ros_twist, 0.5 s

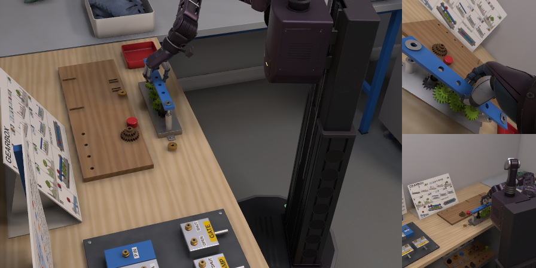R 460 -84 121, 0 0 -100, 96 29 0, 27, tips 13 18 104, 20 58 105, 5 58 105, -9 36 47, -18 35 43. Base. Camera 362 1374 1131, -3 -76 -65, -100 1 3

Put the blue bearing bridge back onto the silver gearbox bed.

twist: {linear: {x: 0.001, y: -0.001, z: -0.025}, angular: {x: 0.00, y: 0.00, z: 0.00}}
gripper: {position: 0.012}
thumb: {thumb_x: 0.000, thumb_y: 0.000, thumb_z: 0.000}
index: {index_x: 0.000, index_y: 0.000, index_z: 0.000}
middle: {middle_x: 0.000, middle_y: 0.000, middle_z: 0.000}
ring: {ring_x: 0.000, ring_y: 0.000, ring_z: 0.000}
little: {little_x: 0.000, little_y: 0.000, little_z: 0.000}
cmd_vel: {linear: {x: 0.000, y: 0.000}, angular: {z: 0.000}}
